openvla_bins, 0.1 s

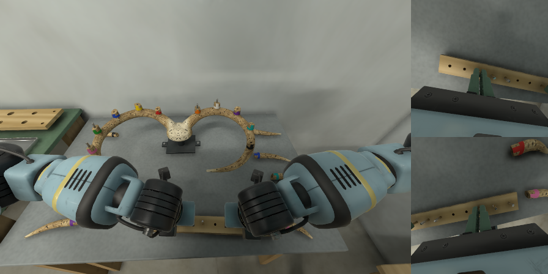R 101 230 453, 1 53 85, 100 2 -3, 4. L -80 225 458, 0 53 85, 100 2 -2, 4. Base. Head 0 46. Camera 534, 0 -70 -72

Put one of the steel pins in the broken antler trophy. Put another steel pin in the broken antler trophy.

129 115 122 128 127 127 0 123 116 125 128 129 129 1 128 128 128 128 128
